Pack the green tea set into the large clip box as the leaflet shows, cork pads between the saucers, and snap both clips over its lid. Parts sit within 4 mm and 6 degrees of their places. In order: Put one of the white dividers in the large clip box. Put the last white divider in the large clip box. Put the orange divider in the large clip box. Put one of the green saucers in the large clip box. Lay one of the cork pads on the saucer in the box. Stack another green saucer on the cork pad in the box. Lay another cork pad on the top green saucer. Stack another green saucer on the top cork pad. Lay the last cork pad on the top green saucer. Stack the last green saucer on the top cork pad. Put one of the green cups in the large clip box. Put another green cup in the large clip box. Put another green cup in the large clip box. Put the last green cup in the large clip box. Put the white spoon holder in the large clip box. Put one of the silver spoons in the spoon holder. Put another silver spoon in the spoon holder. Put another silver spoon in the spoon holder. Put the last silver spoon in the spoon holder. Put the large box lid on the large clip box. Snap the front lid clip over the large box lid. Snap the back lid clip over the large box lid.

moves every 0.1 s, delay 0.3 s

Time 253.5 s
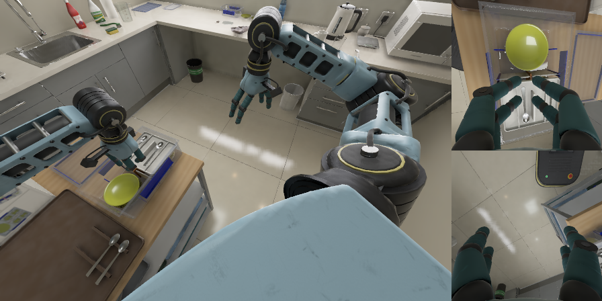C557 R520588349500600500417500444112t519434631i519566631m481566631r481434631e588557323 L420608302476597499412478543015t519516631i519484631m481484631r481516631e391554238

L479508422499500491500
L479511422499500491500
L480517424499500492500
L481526428499500492500
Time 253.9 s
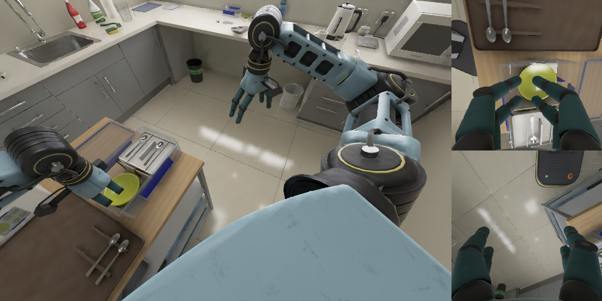C557 R521588349500600500417500444112t519434631i519566631m481566631r481434631e588557323 L413610276486599500411487543015t519516631i519484631m481484631r481516631e382555210

L483534435499500493500
L486539443499500494500
L489536455499500495500
L492529467
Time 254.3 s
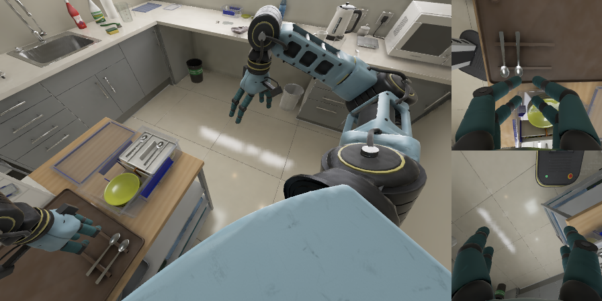C557 R520588350500600500417500444112t519434631i519566631m481566631r481434631e588558323 L407617252495600501410495543015t519516631i519484631m481484631r481516631e385555180

L495519479500500498500
L497510489
hold
L500501498
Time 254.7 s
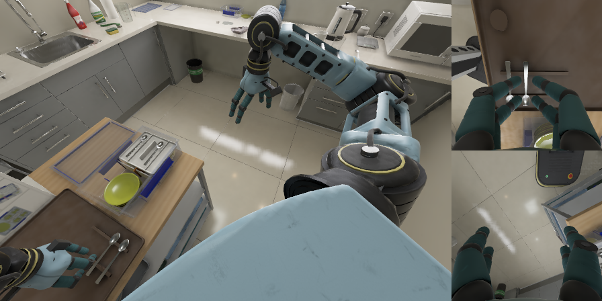C556 R520588350500600500417500444112t519434631i519566631m481566631r481434631e588558324 L404628240500600500410500543015t519516631i519484631m481484631r481516631e390553167

hold
hold
L501507500i500499500m500499500r500501500
L501514500
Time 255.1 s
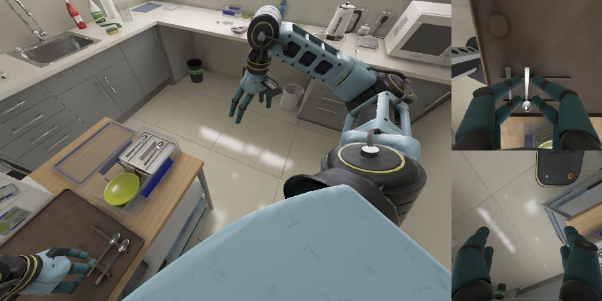C557 R520588350500600500417500444112t519434631i519566631m481566631r481434631e588558323 L404629239500600500410500543015t519516631i519484631m481484631r481516631e391553166

L500523500
L500527499
L501526499
L501520499
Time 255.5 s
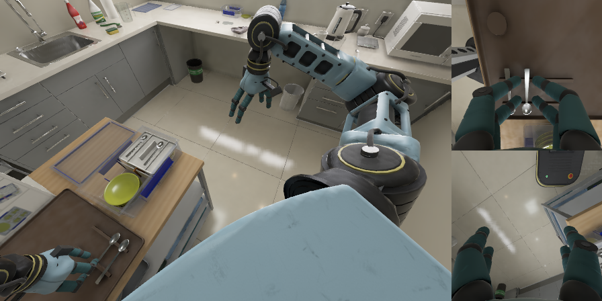C557 R520588350500600500417500444112t519434631i519566631m481566631r481434631e588558323 L403633239500600500410500543016t519516631i519484631m481484631r481517631e390554168

L501512499
L501505499500500500500
hold
Lt500501500
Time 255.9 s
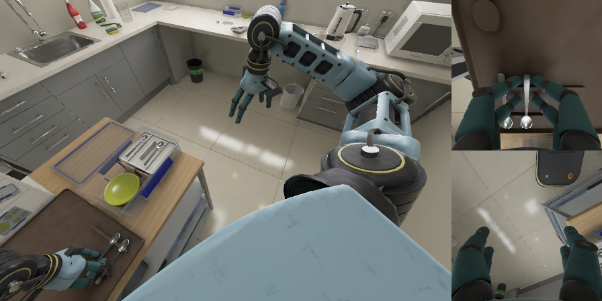C557 R520588350500600500417500444112t519434631i519566631m481566631r481434631e588558323 L404641239500600500410500543016t519516631i519483631m481484631r481517631e389556170

hold
hold
L500501499t500496500i500504500m500504500r500496500
L499502500
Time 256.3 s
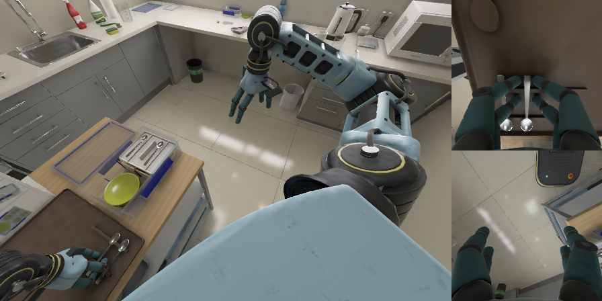C557 R520588350500600500417500444112t519434631i519566631m481566631r481434631e588558323 L404641239500600500410500543017t519516631i519483631m481484631r481517631e389556170

Lt500496500m500504500r500496500
Lt500496500i500504500m500504500r500496500
Lt500496500m500504500r500496500
Lt500500501i500499500m500504500r500496500
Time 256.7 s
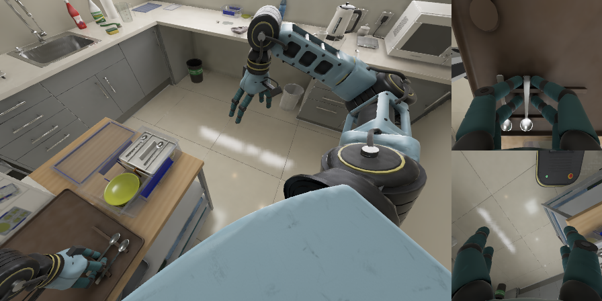C557 R520588350500600500417500444112t519434631i519566631m481566631r481434631e588558323 L403641239500600500410500543010t519513631i519487631m481487631r481514631e389556170

Lt500501500i500499500m500504500r500496500
L500501498t500498499i500504499m500503499r500497499
L500497499t500494498i500510497m500507497r500493497
L500491499t500491497i500513495m500512494r500488494
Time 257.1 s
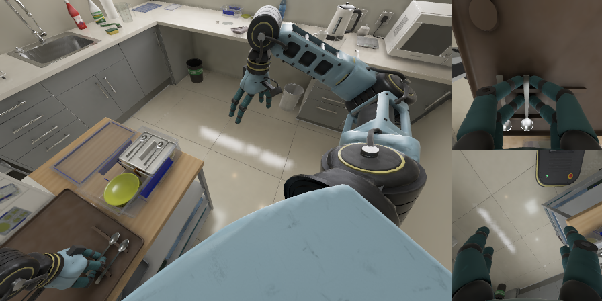C557 R520588350500600500417500444112t519434631i519566631m481566631r481434631e588558323 L403641239500600500410500543009t519512631i519486631m481489631r481511631e389556170

L500479499i500512495m500512494r500488494
L501467499
L501455498t500493497i500512495
L502447500r500489495
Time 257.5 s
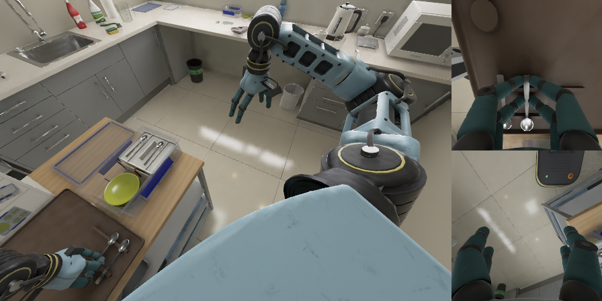C557 R520588350500600500417500444112t519434631i519566631m481566631r481434631e588558323 L403638239500600500410500543005t519510631i519488631m481491630r481510630e390555169

L504444507499500500500
L508447518498500499500
L515463538496500498500
L521480555495499497500e471511575
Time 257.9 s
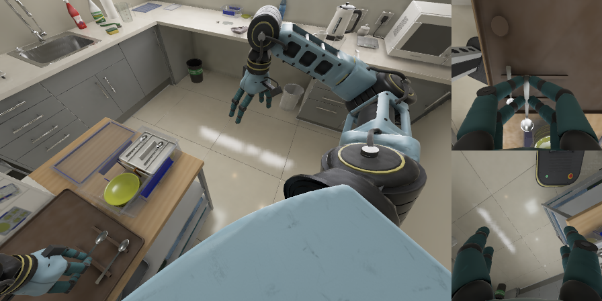C556 R520588350500600500417500444112t519434631i519566631m481566631r481434631e588558324 L404622240500600500410500543005t519510631i519488631m481491630r481509630e391552166

L526493568494499497500e474515592
L529499572494498497500e485513597
L531501573494498497500e497513596
L531502572495498497500e508509592
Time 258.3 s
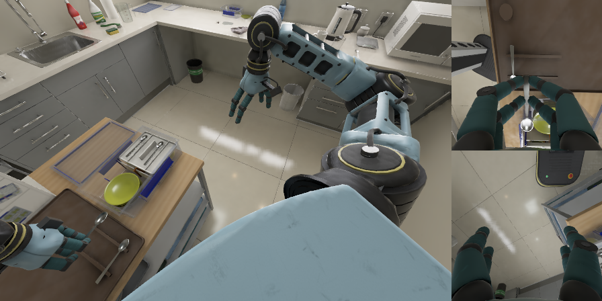C556 R520588350500600500417500444112t519434631i519566631m481566631r481434631e588558324 L409613256503600495409505542005t519510631i519488631m481491630r481509630e383555186

L531502572495499497500
L530502573495499497500
L530502573495498497500
L530503572496498497500
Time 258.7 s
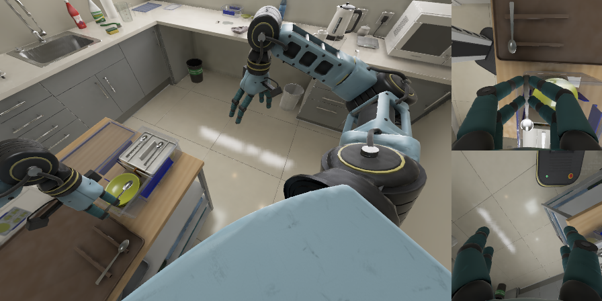C557 R520588349500600500417500444112t519434631i519566631m481566631r481434631e588557323 L419613280507599487409511540005t519510631i519488631m481491630r481509630e383559218

L528503566496498497500
L525502559497499498500
L519502546498499499500
L514501533499499499500
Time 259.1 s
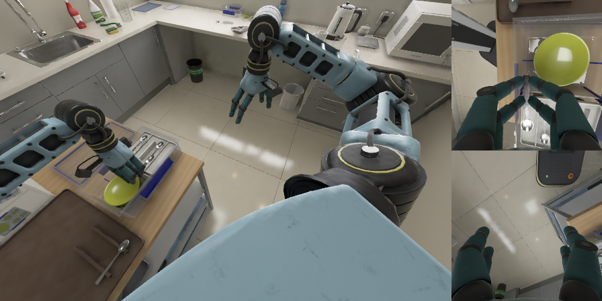C557 R521588349500600500417500444112t519434631i519566631m481566631r481434631e588557323 L428614304511597479409518537005t519510631i519488631m481491630r481509630e396560243

L507501518
L503500508
hold
hold
